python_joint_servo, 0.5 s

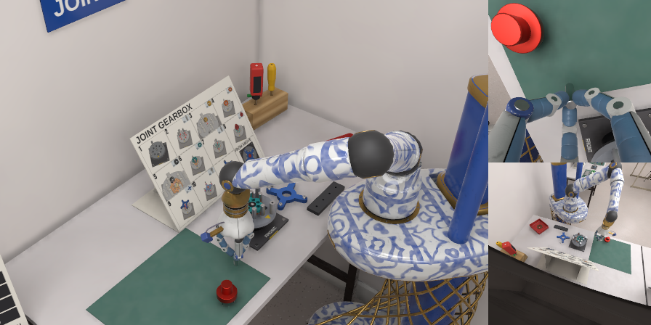R joints -55 54 -67 112 61 59 50, 485 46 68, 0 0 -100, -3 -100 0, 7, tips 0 -10 146, 11 6 146, -10 6 146. Torso joints 580. Base. Camera 662 1025 1148, -16 -77 -62, -98 20 0
arm.servo_j([-0.960, 0.948, -1.165, 1.961, 1.063, 1.022, 0.877])
arm.gripper.move(0.007)
arm.move_thumb(0.000, -0.010, 0.146)
arm.move_index(0.011, 0.006, 0.146)
arm.move_middle(-0.010, 0.006, 0.146)
torso.move(0.580)
base.move(0.000, 0.000, 0.000)

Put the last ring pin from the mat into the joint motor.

arm.servo_j([-0.977, 0.922, -1.219, 1.996, 1.035, 1.040, 0.842])
arm.move_thumb(0.000, 0.007, 0.136)
arm.move_index(-0.012, -0.007, 0.130)
arm.move_middle(0.013, -0.007, 0.129)
